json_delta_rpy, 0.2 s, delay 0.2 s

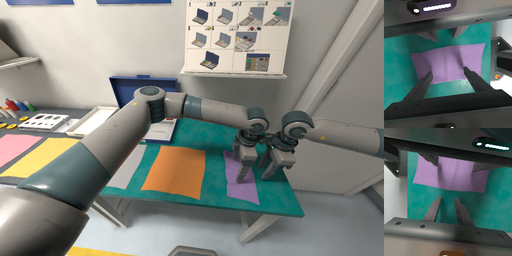R 482 -269 40, 0 3 -100, 100 0 0, 43. L 489 -158 40, 0 0 -100, -100 0 0, 100. Base. Head 6 40. Camera 140 6 549, 76 8 -65, 11 -99 0

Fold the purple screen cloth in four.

{"left": {"position": {"x": -0.2, "y": -0.1, "z": -10.9}}}
